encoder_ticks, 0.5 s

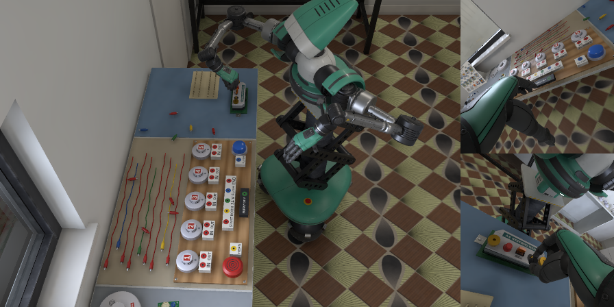R joints 102 67 -89 112 128 -96 -94, 360 -220 106, 0 -1 -100, -78 62 -1, 2, tips 16 35 124, 17 60 125, 7 45 62, -10 43 56, -22 42 51. L joints 99 110 -58 128 106 -78 7, 359 375 246, 0 0 -100, -97 26 0, 96, tips 15 12 123, 21 -106 124, 4 -106 125, -13 -107 122, -28 -104 102. Torso joints 216. Base. Camera 1049 1259 1563, -26 -59 -77, -89 45 -4
3206,2815,1030,3318,3509,950,978,2,16,35,124,17,60,125,7,45,62,-10,43,56,-22,42,51,3172,3301,1387,3506,3254,1166,2130,96,15,12,123,21,-106,124,4,-106,125,-13,-107,122,-28,-104,102,216,0,0,2048

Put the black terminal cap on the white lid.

3196,2771,1026,3345,3505,946,949,0,18,50,118,19,46,120,7,45,62,-10,44,55,-22,41,51,3172,3301,1387,3505,3255,1166,2129,96,15,12,123,21,-106,124,4,-106,125,-13,-107,122,-28,-104,102,216,0,0,2048
